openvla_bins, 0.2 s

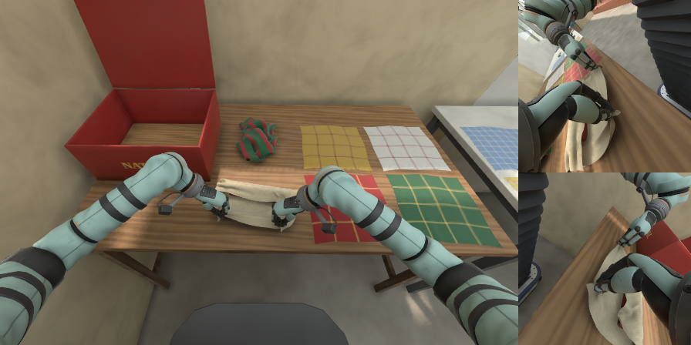R 65 143 590, -1 68 74, -98 -15 12, 0, tips 14 37 105, 17 47 105, 4 41 106. L -116 121 605, 0 67 74, -100 1 0, 0, tips 12 -41 103, 17 -46 105, 3 -41 106. Base. Head 0 46. Camera 1397, 0 -63 -78

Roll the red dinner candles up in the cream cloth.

129 119 126 123 126 127 1 128 128 128 128 128 128 128 128 128 129 118 125 125 126 126 0 128 128 128 128 128 128 128 128 128 128 128 128 128 128
